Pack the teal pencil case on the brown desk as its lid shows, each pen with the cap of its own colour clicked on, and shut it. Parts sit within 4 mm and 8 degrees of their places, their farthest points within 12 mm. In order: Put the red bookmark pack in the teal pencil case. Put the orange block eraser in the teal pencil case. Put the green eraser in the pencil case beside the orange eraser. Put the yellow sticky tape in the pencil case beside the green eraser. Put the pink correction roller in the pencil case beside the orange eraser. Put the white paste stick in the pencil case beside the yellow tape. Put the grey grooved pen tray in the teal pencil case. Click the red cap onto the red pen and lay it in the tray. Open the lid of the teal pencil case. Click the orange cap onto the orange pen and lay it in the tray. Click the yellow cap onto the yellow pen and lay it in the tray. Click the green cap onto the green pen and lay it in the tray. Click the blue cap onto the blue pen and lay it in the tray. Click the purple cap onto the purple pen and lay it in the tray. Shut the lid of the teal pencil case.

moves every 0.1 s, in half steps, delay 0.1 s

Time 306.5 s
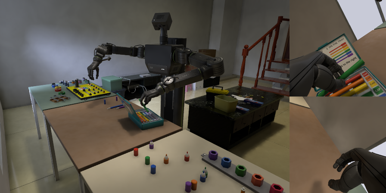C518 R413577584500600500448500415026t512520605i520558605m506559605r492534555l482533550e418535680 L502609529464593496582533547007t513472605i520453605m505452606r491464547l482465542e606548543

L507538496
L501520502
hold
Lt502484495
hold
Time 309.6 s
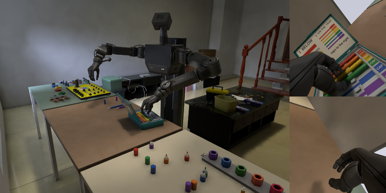C518 R415581583500600501458500409022t513523604i520557605m505557605r492534556l482533550e418538680 L504616527478597489586525545019t513476604i520445606m505445605r491466555l482467549e603548541

R558586479499422498500 L467380483508484482500l501500501
R563592478499416498500e502542472 L445368473513482478500e435416480
R564594476499414498500e504544462 L434364467514480477500e409408480
R564596476497412500500 L432372467514482477500l500501500
R565594478497414500500 L437386470511484480500
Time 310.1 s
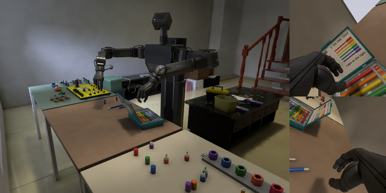C518 R427598579500600501510501401022t513523604i520557605m505557605r492534556l482533550e419546674 L496593522490599494582511556019t513476604i520445606m505445605r491466556l482467550e592534538

R561588479497418500500 L450410479511486485500
R555576481497428500500 L467432486508490491500
R544560486498442501500 L482460494505494493500
R533544490498458501500 L493478498
R520526496500474500500
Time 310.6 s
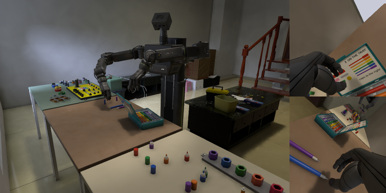C518 R437614575500600500556500417022t513523604i520557605m505557605r492534556l482533550e421557665 L488578519500600500578500562019t513476604i520445606m505445605r491466556l482468550e582526538

hold
hold
hold
hold
hold
R501514502
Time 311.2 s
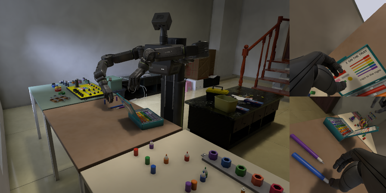C518 R439617574500600500563500422022t513523604i520557605m505557605r492534556l482533550e422558663 L488578519500600500578500562019t513476604i520445606m505445605r491466556l482468550e582526538

R504530502
R503550503e508522491
R503560503e509524489
R500558503
R501548502
